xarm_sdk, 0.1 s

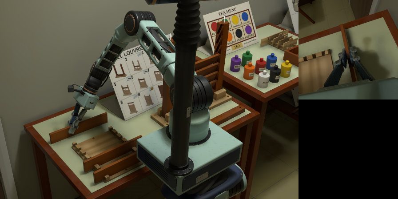R 590 162 41, 2 55 -84, 100 -4 0, 10. Base. Camera -800 798 1169, 67 -51 -55, -60 -80 1
arm.set_servo_cartesian([589.9, 162.4, 41.3, 179.8, -33.3, 88.1])
arm.set_gripper_position(63)
base.move(0.0, 0.0, 0.0)

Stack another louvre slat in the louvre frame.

arm.set_servo_cartesian([588.5, 162.9, 58.6, 179.8, -33.3, 88.1])
arm.set_gripper_position(3)
base.move(-0.1, -0.2, 0.0)
